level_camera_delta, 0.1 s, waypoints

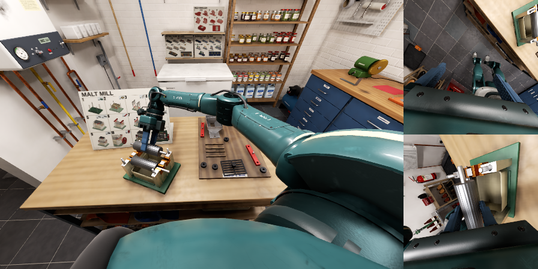R -216 407 362, -22 74 -64, 23 68 70, 40. L -372 191 2, 0 100 0, 85 0 53, 110. Base. Head -32 43. Camera 558, 0 68 73, 100 0 0

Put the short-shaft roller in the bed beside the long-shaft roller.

R501508500499500500490 L501500500501500500500 B499500500 E501500
